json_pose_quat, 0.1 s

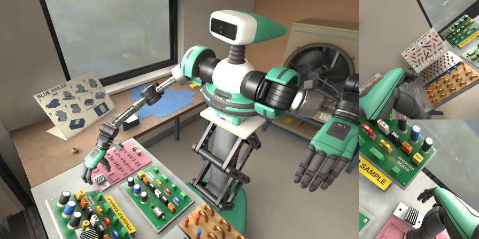R 622 -243 48, 0 1 -100, 100 7 0, 77, tips 15 1 124, 23 92 126, 6 94 125, -10 40 66, -21 39 60. L 297 420 394, 0 -1 -100, -100 0 0, 96, tips 15 12 123, 21 -106 124, 4 -106 125, -13 -107 122, -28 -104 102. Base. Camera 775 449 783, -56 -60 -57, -73 69 0
{"right": {"position": [0.622, -0.243, 0.048], "rotation": [0.002, -0.683, -0.730, -0.003], "gripper": 0.077, "thumb": [0.015, 0.001, 0.124], "index": [0.023, 0.092, 0.126], "middle": [0.006, 0.094, 0.125], "ring": [-0.010, 0.040, 0.066], "little": [-0.021, 0.039, 0.060]}, "left": {"position": [0.297, 0.420, 0.394], "rotation": [0.003, 0.708, -0.707, 0.002], "gripper": 0.096, "thumb": [0.015, 0.012, 0.123], "index": [0.021, -0.106, 0.124], "middle": [0.004, -0.106, 0.125], "ring": [-0.013, -0.107, 0.122], "little": [-0.028, -0.104, 0.102]}, "base": [0.000, 0.000, 0.000]}

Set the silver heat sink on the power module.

{"right": {"position": [0.622, -0.243, 0.042], "gripper": 0.057, "thumb": [0.015, 0.013, 0.124], "index": [0.023, 0.083, 0.125], "middle": [0.006, 0.082, 0.125], "little": [-0.022, 0.038, 0.060]}}
